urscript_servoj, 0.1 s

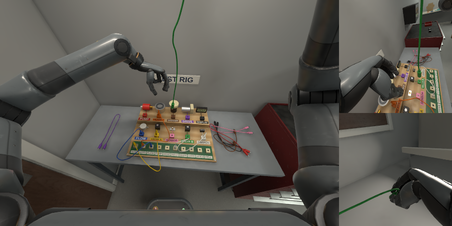R joints 75 48 -7 114 71 -59 0, 526 -41 756, 72 53 -45, 2 63 78, 2, tips 17 36 123, 24 56 124, 6 53 124, -14 43 56. L joints 69 62 -51 107 107 -65 10, 546 43 327, -29 -19 -94, -59 81 2, 36, tips 17 -21 124, 26 -73 125, 6 -73 124, -13 -40 67. Torso joints 751. Base. Head 0 49. Camera 129 0 643, 66 0 -75, 0 -100 0
servoj([1.3037, 0.8308, -0.1227, 1.9861, 1.2403, -1.0219, -0.0076]) # right
rq_move(249) # right
set_thumb([0.017, 0.036, 0.123]) # right
set_index([0.024, 0.056, 0.124]) # right
set_middle([0.006, 0.053, 0.124]) # right
set_ring([-0.014, 0.043, 0.056]) # right
servoj([1.2128, 1.0769, -0.8866, 1.8660, 1.8630, -1.1293, 0.1779]) # left
rq_move(159) # left
set_thumb([0.017, -0.021, 0.124]) # left
set_index([0.026, -0.073, 0.125]) # left
set_middle([0.006, -0.073, 0.124]) # left
set_ring([-0.013, -0.040, 0.067]) # left
set_torso([0.751])
set_base([0.000, 0.000, 0.0000])
set_head([-0.0001, 0.8485])

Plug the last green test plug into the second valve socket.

servoj([1.3410, 0.8152, -0.1479, 1.9654, 1.2112, -1.0089, 0.0038]) # right
rq_move(255) # right
set_thumb([0.019, 0.049, 0.118]) # right
set_index([0.023, 0.044, 0.119]) # right
set_middle([0.006, 0.052, 0.123]) # right
set_ring([-0.013, 0.043, 0.056]) # right
servoj([1.2222, 1.0650, -0.8862, 1.8533, 1.8584, -1.1301, 0.1781]) # left
set_thumb([0.017, -0.020, 0.124]) # left
set_index([0.025, -0.073, 0.124]) # left
set_ring([-0.013, -0.041, 0.066]) # left
set_base([0.000, 0.000, 0.0001])
